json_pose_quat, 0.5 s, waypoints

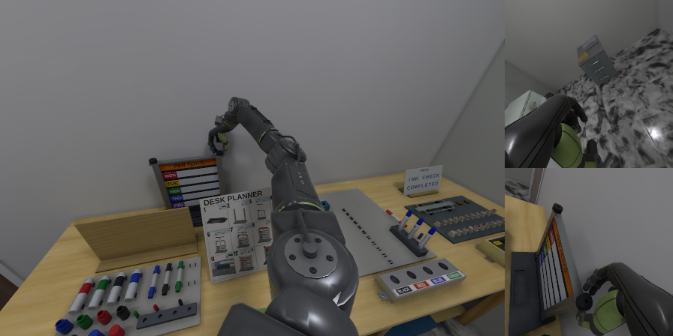R 480 -683 328, -1 0 -100, 100 -10 -1, 34, tips 15 22 124, 23 71 125, 7 71 126, -10 40 66, -21 39 60. L 521 566 351, -2 -3 -100, -66 -75 4, 19, tips 17 -23 106, 17 -71 108, 6 -44 74, -10 -40 66, -21 -39 60. Base. Head -66 31. Camera 59 -83 679, 34 -78 -52, -92 -40 0
{"right": {"position": [0.480, -0.683, 0.328], "rotation": [0.002, -0.741, -0.672, 0.005], "gripper": 0.034, "thumb": [0.015, 0.022, 0.124], "index": [0.023, 0.071, 0.125], "middle": [0.007, 0.071, 0.126], "ring": [-0.010, 0.040, 0.066], "little": [-0.021, 0.039, 0.060]}, "left": {"position": [0.521, 0.566, 0.351], "rotation": [0.017, 0.937, -0.350, -0.007], "gripper": 0.019, "thumb": [0.017, -0.023, 0.106], "index": [0.017, -0.071, 0.108], "middle": [0.006, -0.044, 0.074], "ring": [-0.010, -0.040, 0.066], "little": [-0.021, -0.039, 0.060]}, "base": [0.000, 0.000, 0.000], "head": [-1.158, 0.547]}

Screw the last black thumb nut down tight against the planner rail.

{"right": {"rotation": [0.002, -0.742, -0.670, 0.006], "gripper": 0.024, "thumb": [0.015, 0.024, 0.124], "index": [0.023, 0.064, 0.125], "middle": [0.007, 0.064, 0.125], "ring": [-0.010, 0.041, 0.065]}, "left": {"gripper": 0.020, "middle": [0.006, -0.044, 0.073], "ring": [-0.010, -0.041, 0.065]}, "head": [-1.155, 0.547]}
